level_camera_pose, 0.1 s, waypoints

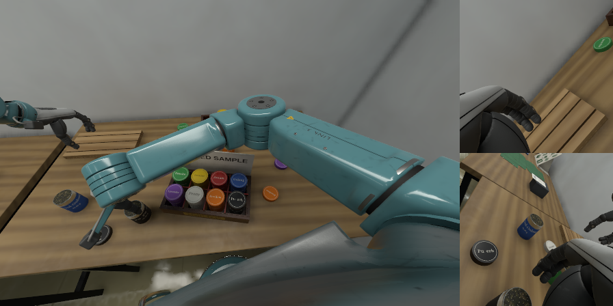R -282 412 150, 0 100 0, -91 0 41, 68, tips 15 6 125, 21 88 125, 4 88 125. L -500 372 368, 0 100 0, -4 0 -100, 65, tips 15 -7 125, 22 -87 125, 4 -86 125. Base. Head -20 51. Camera 516, 0 78 62, 100 0 0
R429603287500600500409500541068t500500500i500500500m500500500 L375593342500600500496500400065t500500500i500500500m500500500 B500500500 E500500

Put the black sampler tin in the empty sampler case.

R430603288500600500409500542068 L375593342500600501496501400065m499499500 E501500
